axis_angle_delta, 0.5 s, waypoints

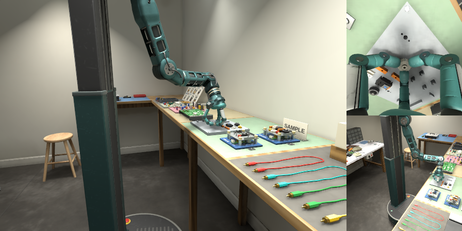R 425 111 14, 0 0 -100, -42 91 0, 17, tips 0 -17 135, 15 9 135, -15 8 135. Base. Camera 154 -867 277, 5 98 -20, 100 -6 -2

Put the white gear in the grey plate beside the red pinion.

position: 1.8 -9.7 3.0; rotation: 0.01 0.00 -1.00 20.2; gripper: 0.2; thumb: 0.0 0.4 -0.2; index: -0.7 -0.4 -0.4; middle: 0.7 -0.4 -0.4
base: 0.0 0.0 0.0
